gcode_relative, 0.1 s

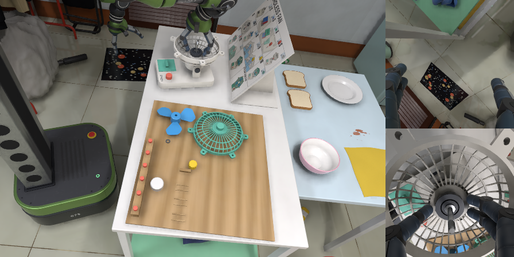R 626 -69 932, 5 0 -100, 86 -51 5, 52, tips 0 -35 146, 12 34 147, -12 34 146. L 420 307 719, 37 11 -92, -89 -25 -39, 126, tips 0 75 145, 12 -74 147, -12 -74 147. Base. Camera 258 -885 1578, 28 55 -79, 94 -32 11

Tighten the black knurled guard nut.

T1 G91 G1 X0.0 Y0.0 Z0.0 A-0.6 B-0.3 C11.5 S52.8
